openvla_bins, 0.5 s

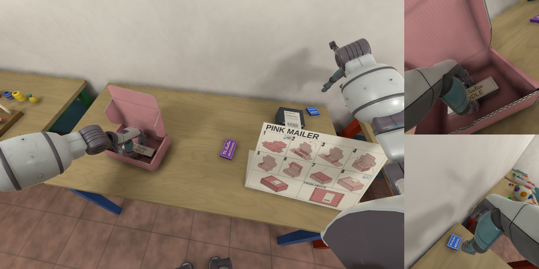R 639 -225 840, -2 41 91, 99 -12 8, 75, tips 22 10 153, 30 106 155, 6 106 155. L -306 67 849, 7 60 80, -33 77 -55, 39, tips 22 -27 153, 30 -86 154, 5 -87 154. Base. Head -9 54. Camera 1532, 0 -58 -81

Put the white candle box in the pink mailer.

128 128 128 128 128 128 162 128 128 128 128 128 128 128 128 128 128 128 128 128 128 128 96 126 145 131 128 115 130 128 122 129 128 128 128 128 128
